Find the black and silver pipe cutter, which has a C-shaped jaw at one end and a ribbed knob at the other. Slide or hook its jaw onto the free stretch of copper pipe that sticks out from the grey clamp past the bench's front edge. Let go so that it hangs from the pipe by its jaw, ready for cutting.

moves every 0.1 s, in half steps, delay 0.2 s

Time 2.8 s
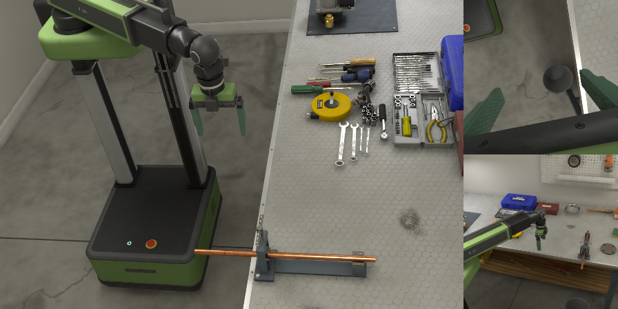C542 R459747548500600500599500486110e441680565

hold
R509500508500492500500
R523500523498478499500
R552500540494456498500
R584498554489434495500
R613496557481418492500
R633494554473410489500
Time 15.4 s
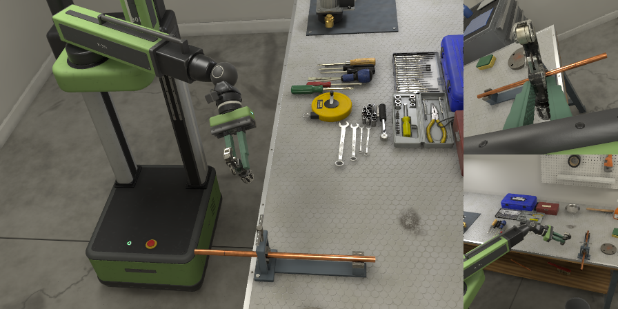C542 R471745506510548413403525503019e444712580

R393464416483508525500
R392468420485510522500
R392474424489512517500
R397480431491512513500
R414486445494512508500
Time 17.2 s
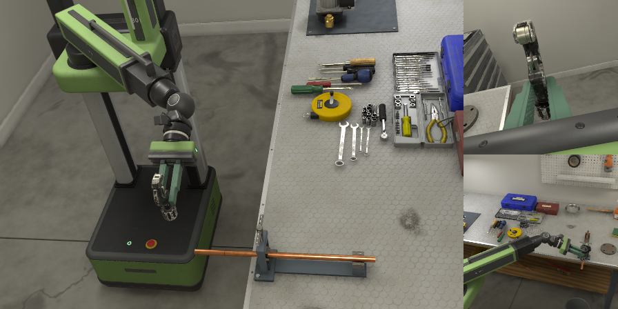C542 R430736475488533406401500513019e423713557

R499560502e500552500
R500566500e499554497
R500564500e501554498
R500560500e501554498
R499560502e500554500
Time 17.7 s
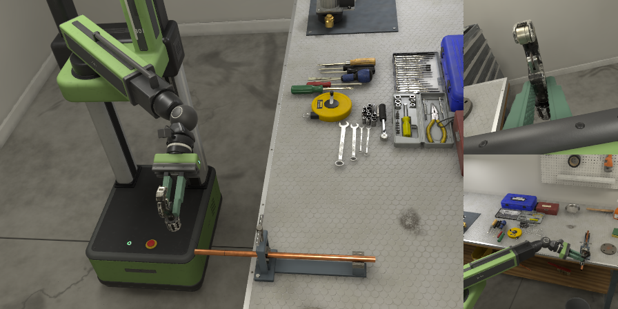C542 R430747475488534407401500513019e423724557

R500558500e500554500
R500558500e500554500
R500556500e500554500
R500556500e500554500
R500556500e500554500
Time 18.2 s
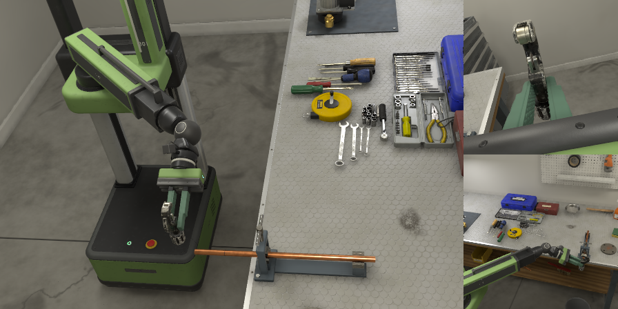C542 R430760475488535407401500513019e423737557

R500560500e500554500
R499560502e500554500
R499558502e500554500
R500558500e500554500
R500558500e500554500
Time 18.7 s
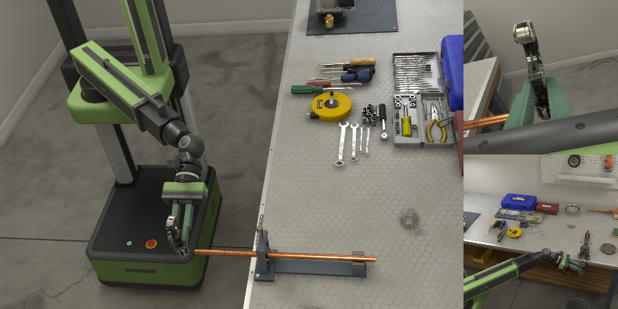C542 R430772475488535407401500513019e423749557

R500556500e502554501
R500556500e500554500
R500558500e500554500
R502558501e500554500
R499554502e501554503
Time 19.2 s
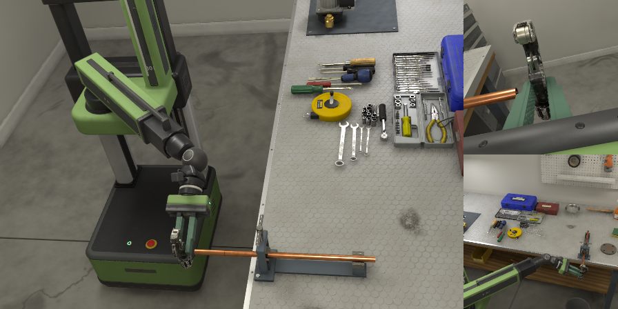C542 R430785475488535407401500513019e423762557

R499544502e501554503
R500534500e501542503
R500520500e502526501
hold
hold
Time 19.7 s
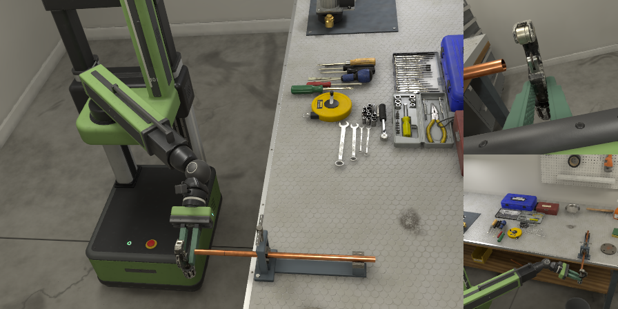C542 R430796475488533407401500513019e423774558

hold
R511502505501500498500
R523506508503502499500
R532506507
R531504501
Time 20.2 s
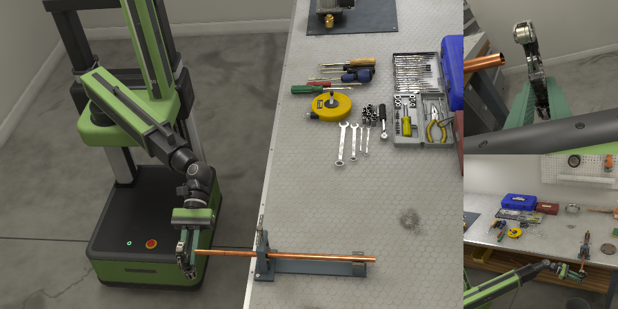C542 R431797476488534407401500513019e423775558

R524500497
R521500497
R516498498
R510500500500498500500
R504506501503498499500
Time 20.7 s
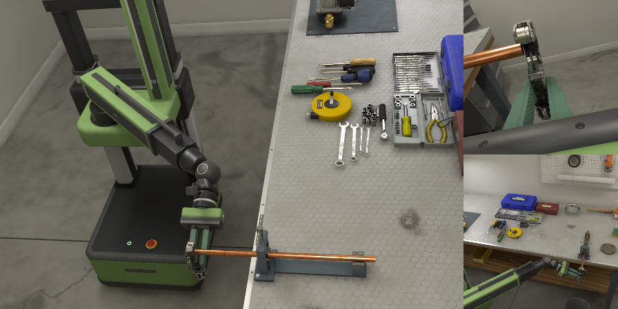C542 R437798476487535407401500514019e429775557

R503512499506500499500
R503510499
R504506498
R506502499
R511500498
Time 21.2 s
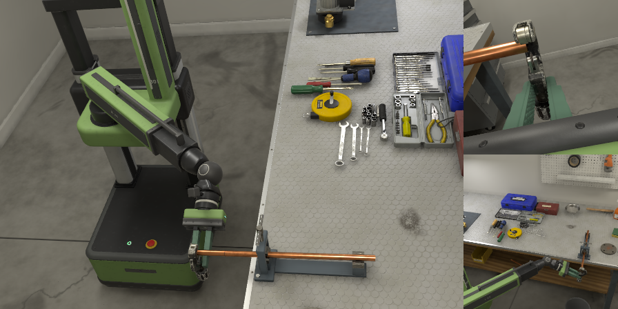C542 R438800476487537408401500514019e430775556

R514498497
R514498497
R508498498
hold
hold
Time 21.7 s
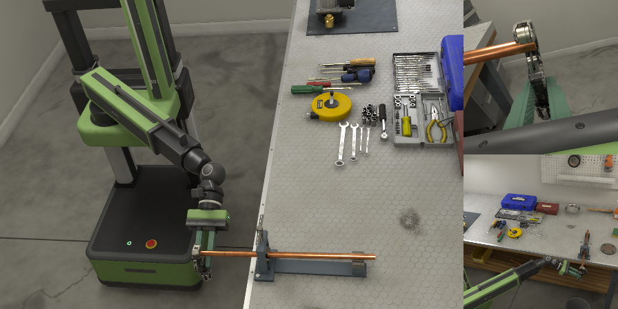C542 R440800475487538408401500514019e432775556

hold
R509500497
R519500496
R532500495
R539498495
R545500494
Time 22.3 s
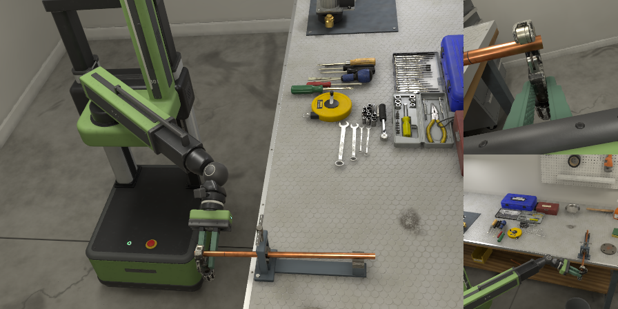C542 R443800475487538408401500514019e434775555

R548502494499500497500
R547502495502498494500
R542504495501498491500
R536506497501498488500
R527506499502500487500
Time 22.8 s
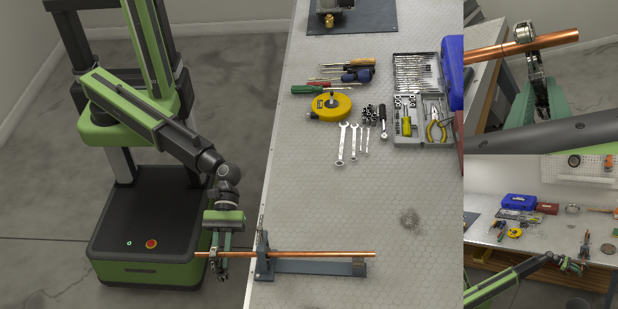C542 R452801473488538408401502514019e443775553

R519506501502500487500
R512506501502500489500
hold
hold
hold
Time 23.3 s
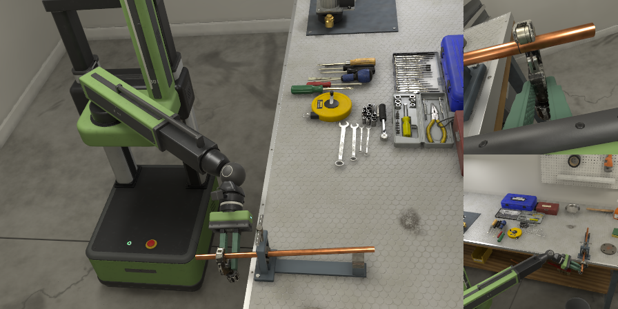C542 R457802473492540409402511514019e446775552

R500502500500500500529
hold
hold
hold
hold
hold
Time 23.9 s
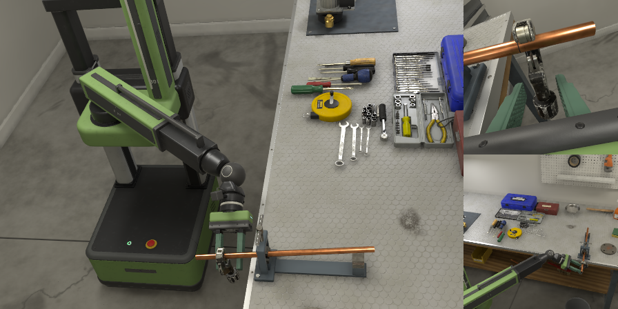C542 R458802473492541409402511514048e445775552

R499500504
R502500516
R503500536
R502500557
R497500575
R494500588
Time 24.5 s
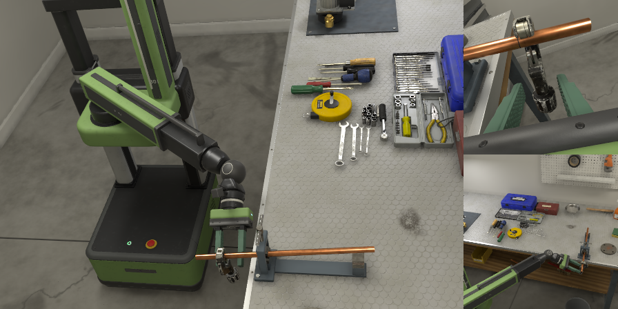C542 R458802477492541409402511514048e446775555

R489500584
R487500569
R490502547
R494502523
hold
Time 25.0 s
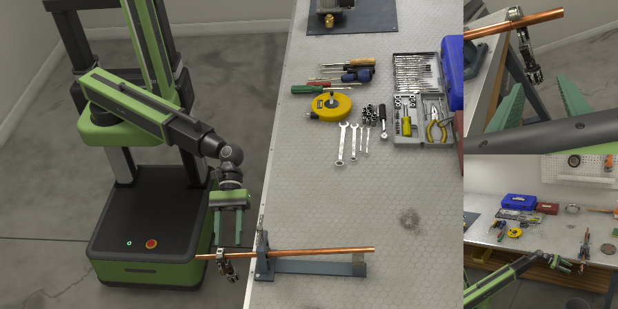C542 R456802494492540409402511513048e443775571

hold
hold
hold
R500500500
hold
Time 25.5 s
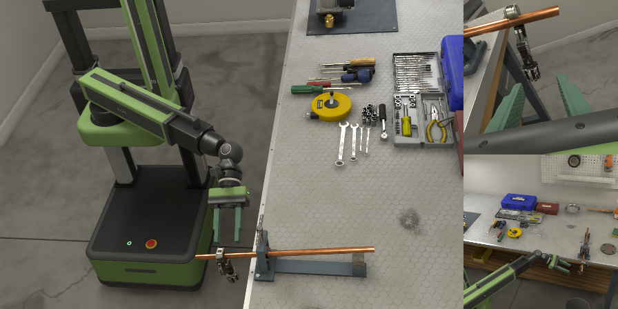C542 R456802496492541409402511514048e442775573

hold
hold
hold
hold
hold
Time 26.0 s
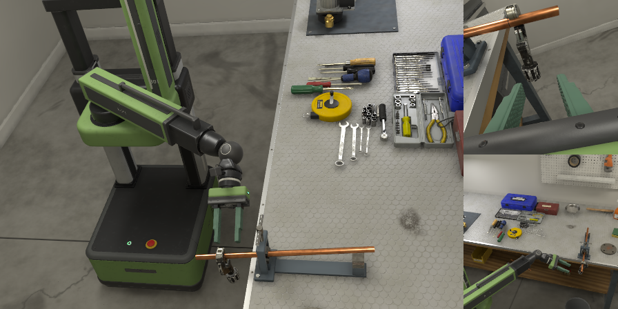C542 R456802496492541409402511514048e442775573

done
